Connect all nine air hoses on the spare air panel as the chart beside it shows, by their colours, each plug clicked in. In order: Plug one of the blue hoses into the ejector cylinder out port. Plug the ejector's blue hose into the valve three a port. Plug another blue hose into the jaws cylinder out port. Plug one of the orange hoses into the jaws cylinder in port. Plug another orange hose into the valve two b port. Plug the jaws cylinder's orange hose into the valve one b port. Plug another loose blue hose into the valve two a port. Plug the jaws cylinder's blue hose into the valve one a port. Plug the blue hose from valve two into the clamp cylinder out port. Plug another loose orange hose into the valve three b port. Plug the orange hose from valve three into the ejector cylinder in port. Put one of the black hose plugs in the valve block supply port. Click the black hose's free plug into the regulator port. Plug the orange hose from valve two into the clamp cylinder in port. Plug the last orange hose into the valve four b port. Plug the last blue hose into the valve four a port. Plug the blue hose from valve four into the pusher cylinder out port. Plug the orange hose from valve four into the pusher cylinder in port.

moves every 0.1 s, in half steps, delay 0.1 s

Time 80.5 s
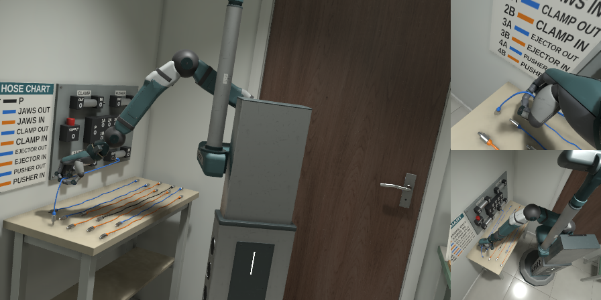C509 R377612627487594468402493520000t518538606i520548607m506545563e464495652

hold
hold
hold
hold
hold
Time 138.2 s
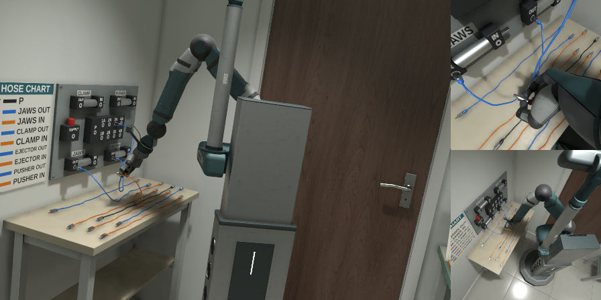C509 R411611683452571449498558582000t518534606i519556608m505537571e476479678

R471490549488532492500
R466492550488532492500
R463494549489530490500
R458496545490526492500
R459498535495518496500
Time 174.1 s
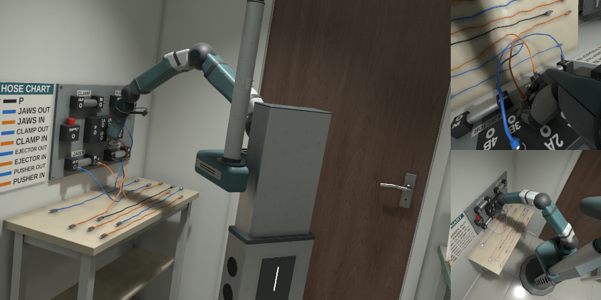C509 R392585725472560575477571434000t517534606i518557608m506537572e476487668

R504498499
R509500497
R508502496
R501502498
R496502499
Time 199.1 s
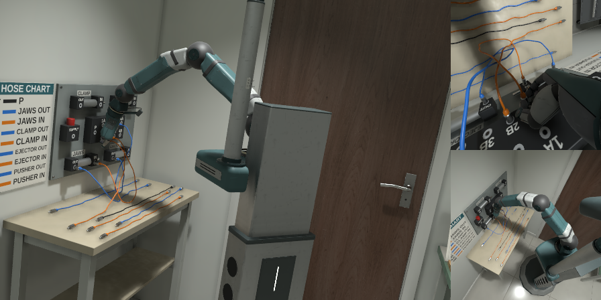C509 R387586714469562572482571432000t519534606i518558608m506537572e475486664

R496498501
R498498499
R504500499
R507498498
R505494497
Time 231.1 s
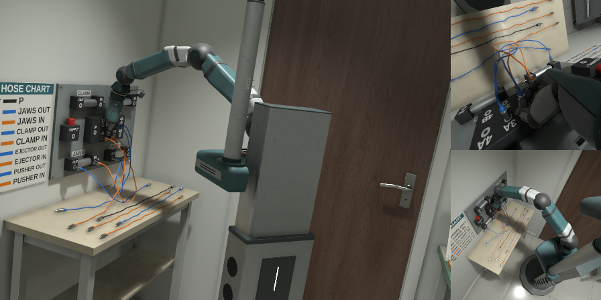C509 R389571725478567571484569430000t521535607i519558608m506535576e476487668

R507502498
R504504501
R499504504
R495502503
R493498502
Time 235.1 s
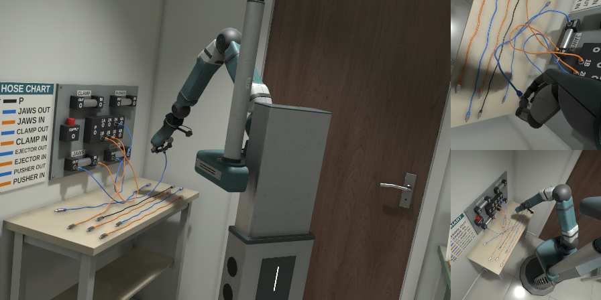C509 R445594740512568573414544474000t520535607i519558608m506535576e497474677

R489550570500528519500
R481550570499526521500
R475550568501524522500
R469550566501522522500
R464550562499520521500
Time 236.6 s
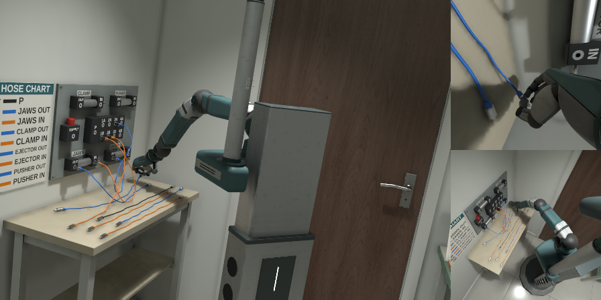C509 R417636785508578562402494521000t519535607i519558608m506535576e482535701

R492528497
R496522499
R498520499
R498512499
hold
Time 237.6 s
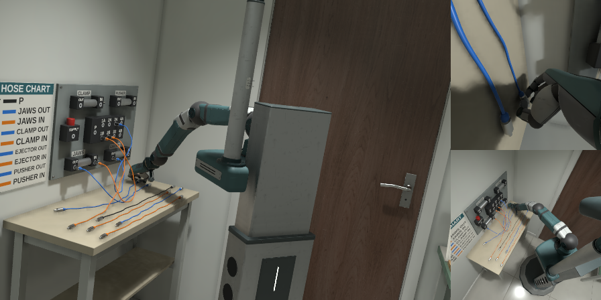C509 R415643785507577563402493520000t518535607i519558608m506535576e482541701

Rt500498500i500502500
Rt500496501i500504500
R502500501502500501500t500493500i499508500m500502500
Rm500505500
Ri499504500m500505501
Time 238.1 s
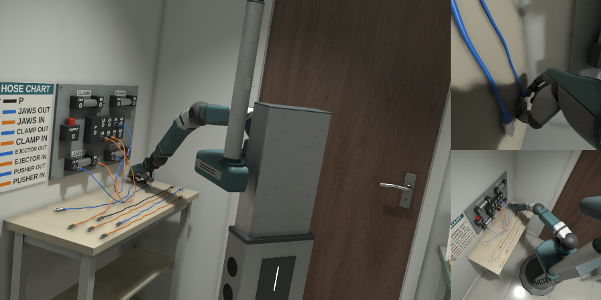C509 R415644785507577563402493519003t518531607i518562608m506535576e482541701

Rt500499500m500505500
Ri500499500m500504499
Rt499501500
Rm500502499
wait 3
R497500495
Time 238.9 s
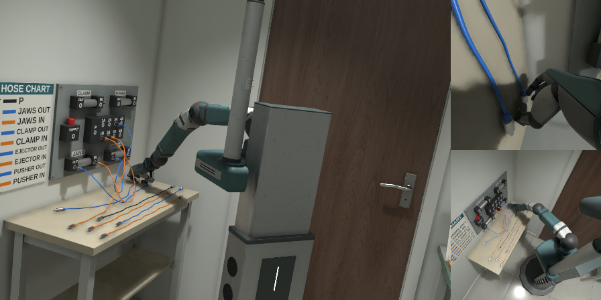C509 R415643785507577563402493519011t517528607i517566608m506543574e482541701

R497502491497500501500
R499504491
R501506496
hold
R500502500
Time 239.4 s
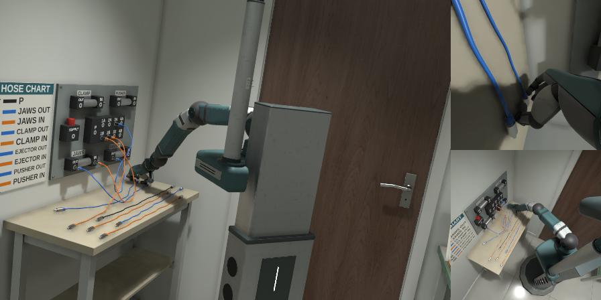C509 R415644783507578563402493520011t517529606i517566608m506543574e481541700

Rt501499500
hold
Rt501504500i501495500
R500502500
Ri501494499
Rt501503500i500494500
Ri500495500
Rt501502500i500497500
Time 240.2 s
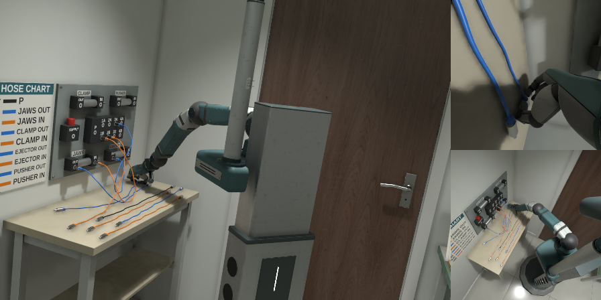C509 R415644783507578563402493520004t517533606i518559608m506543574e481541700

Rt501502498i501496497m500501499
Rt501508496i502491494m500500497
Rt502512493i503487491
Rt501510495i502488493m500500497
Rt501509495i502489493m500500497
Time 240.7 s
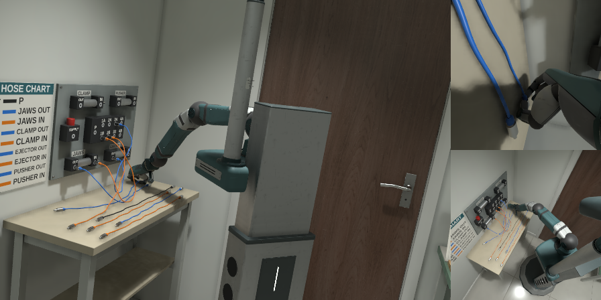C509 R415644783507578563402493520002t517534606i518558608m506543572e481541700

Rt501507496i502490494m500500497
Rt501506497i502492495m500500497
Ri502491495m500500497
Rt501508496i502490494m500496501
hold
hold
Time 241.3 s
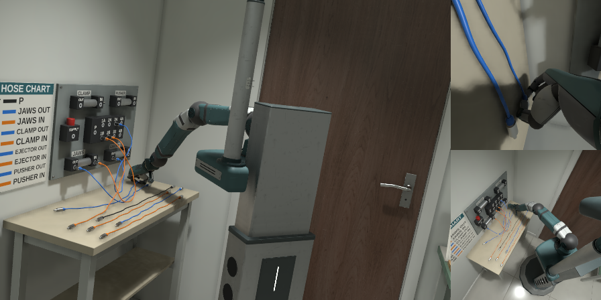C509 R415644783507578563402493520001t518534606i518558608m506541568e481541700

Rm500497503
hold
Rm500498503
Rm500498503
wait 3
R509496497
R522490492500502500500
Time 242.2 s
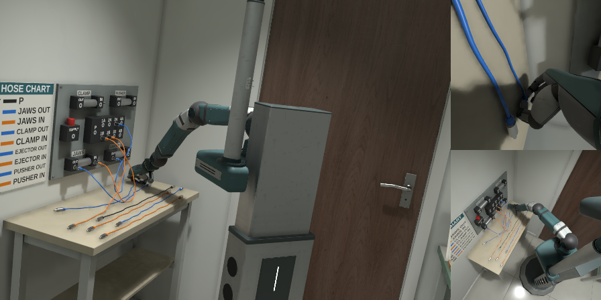C509 R415644783507578563402493520000t518534606i518558608m506536574e481540700

R538480487
R551472479501502496500
R563462469502496488500
R572454461504492482500
R574448455506488477500
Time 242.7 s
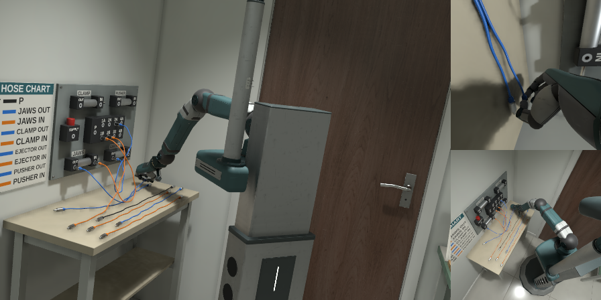C509 R428637777511576564402498519000t518534606i518558608m506536574e484521701

R573444451504484474500
R567440446505482472500
R558436441505480472500
R548434438503478473500
R539432435503476473500
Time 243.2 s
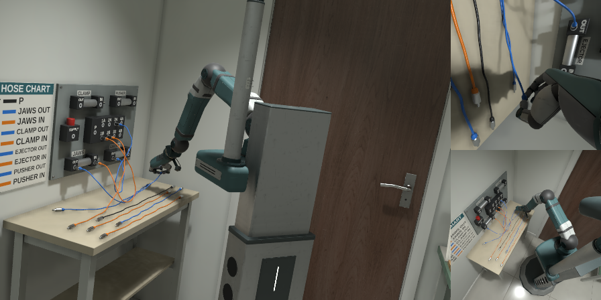C509 R445621762516569571402521502000t518534606i518558608m506536574e491495693

R526432435504472474500
R515434436504472476500
R506438439503472478500
R497440440503470480500
R488440441503470480500
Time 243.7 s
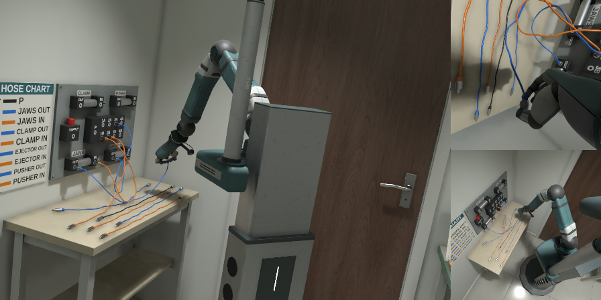C509 R450602744511563577411542479000t518534606i518558608m506536574e497476679

R481442445503468480500
R471446448504468482500
R466450451503468484500
R460452455503468484500
R455454459503468484500
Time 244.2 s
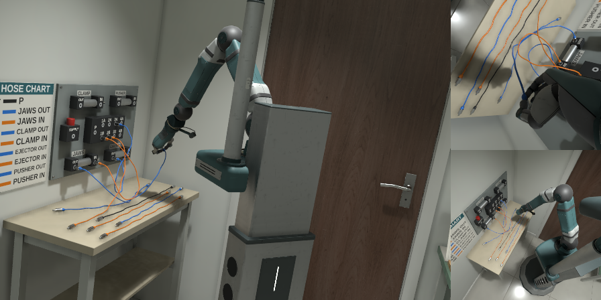C509 R443588730497559581430556457000t518534606i518558608m506536574e501466666

R449456462505468485500
R444460464505466485500
R438462471505468485500
R434466476505468485500
R428470482505468485500
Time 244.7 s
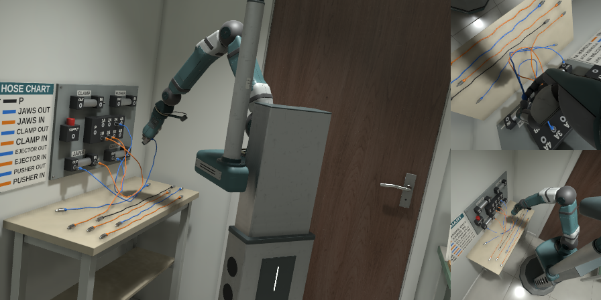C509 R427576721480556580455567442000t518534606i518558608m506536574e500465660

R422474488505468485500
R416478499504472487500
R418484506503476491500
R434492509504484495500
R452496511
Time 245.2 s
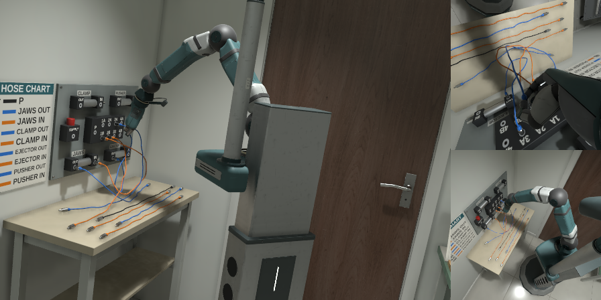C509 R405570720467556576480574436000t518534606i518558608m506536574e490471662

R475496506500498500500
hold
hold
hold
R500500500
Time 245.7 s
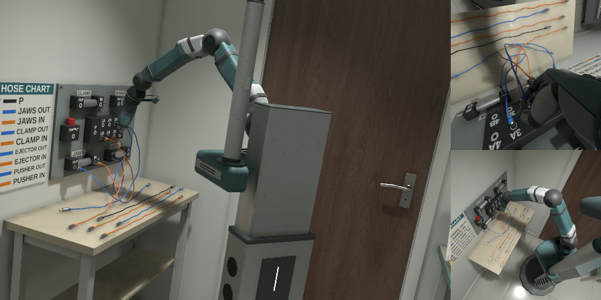C509 R401570721466556575481574436000t518534606i518558608m506536574e488473663

hold
hold
hold
hold
R500500500
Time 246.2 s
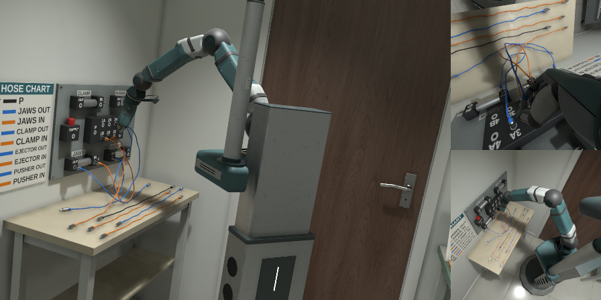C509 R401570721466556575481574436000t518534606i518558608m506536574e488473663

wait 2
R488502504501500503500
R476504509501500504500
R471504511501500504500
R471504511501500504500
R478502508501500503500
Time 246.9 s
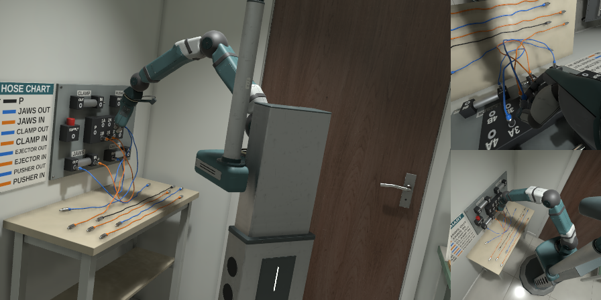C509 R396571723464555576479574436000t518534606i518558608m506536574e484477664

R484500505
R491500503
R493500502
R495498503
R495498503
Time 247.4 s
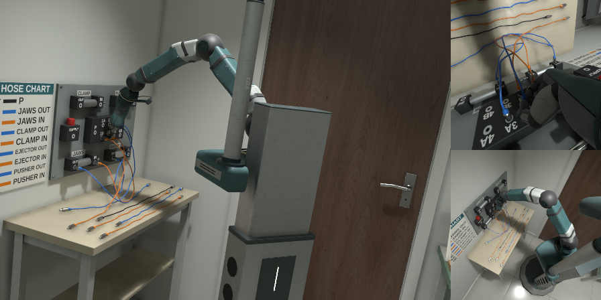C509 R392571724464554576479574437000t519534606i518558608m506536574e483479665

R493500502
R491500503
hold
hold
hold
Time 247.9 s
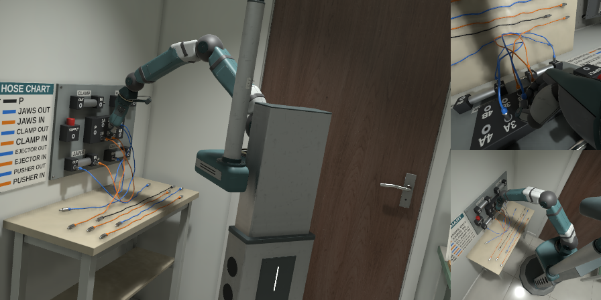C509 R391571724464554576479574437000t519534606i518558607m506536574e482479665

R497500503
hold
hold
R502500501
R508500501
R508502501
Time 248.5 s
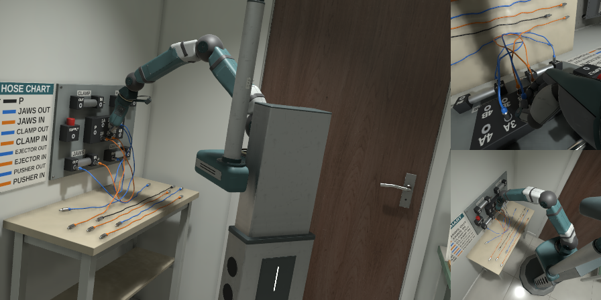C509 R392571724464554576479574437000t519534606i518558607m506536574e483478665

R504502501
R499502504
R494502504
R495500503
R496500501
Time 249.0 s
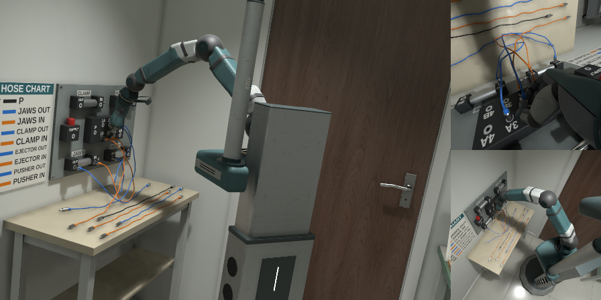C509 R392571725464554576479574437000t519534606i518558607m506536574e482479665

hold
R495500503
hold
hold
R502500501
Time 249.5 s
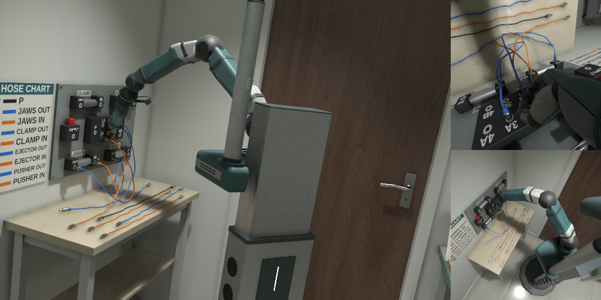C509 R392571725464554576479574437000t519534606i518558607m506536574e482479665

R507498498
R506498496
R502494494
R497494497
R493498502
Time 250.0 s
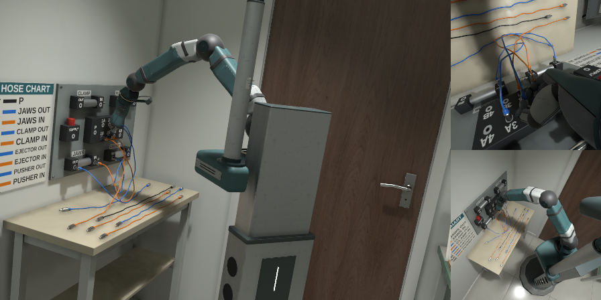C509 R392571724464554576478574437000t519534606i518558607m506536574e483478665

R492500504
R495500503
hold
hold
hold
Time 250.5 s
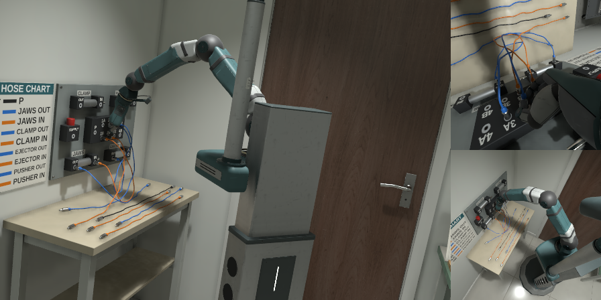C509 R391570724464554576479574437000t519534606i518558607m506536574e482479665

R502498501
R507500498
R507504498
R502504501
R497504501
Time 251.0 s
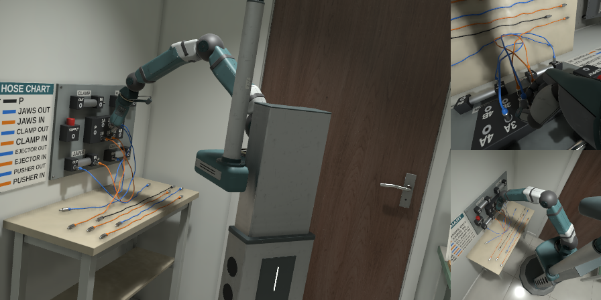C509 R392571724464554576478574437000t519534606i518558607m506536574e483478665

R495502503
R495500503
R495500503
hold
hold
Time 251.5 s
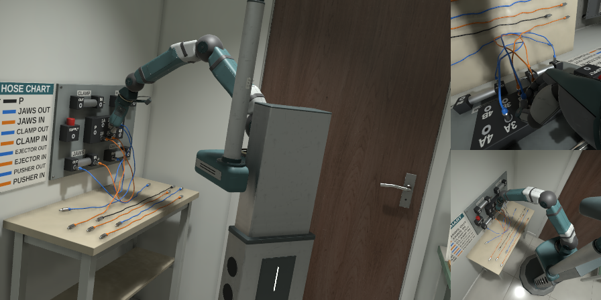C509 R391571724464554576479574437000t519534606i518558607m506536574e482479665

R502500501
R507500498
R508498501
R503494503
R499496504
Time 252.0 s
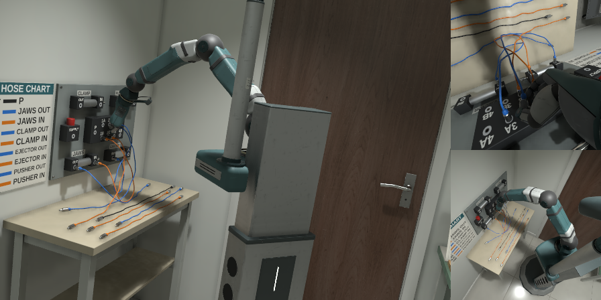C509 R392571724464554576478574437000t519534606i518558607m506536574e483478665

R495500503
R493500502
R495500503
hold
hold
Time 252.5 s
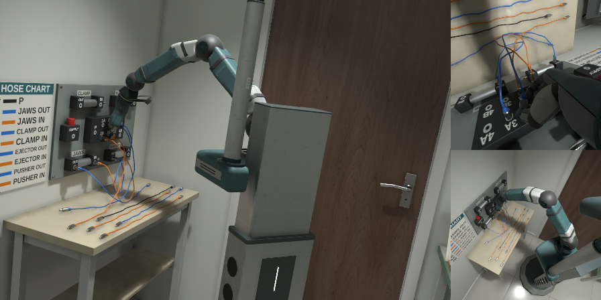C509 R392571725464554576479574437000t519534606i518558607m506536574e482479665

hold
R502500501
R507500498
R504500493
R499496491
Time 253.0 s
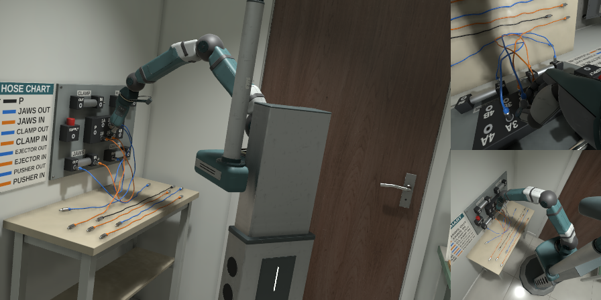C509 R392571724464554576479574437000t519534606i518558607m506536574e483478665

R496498494
R494500500
R495500503500500500500
R495498503
hold
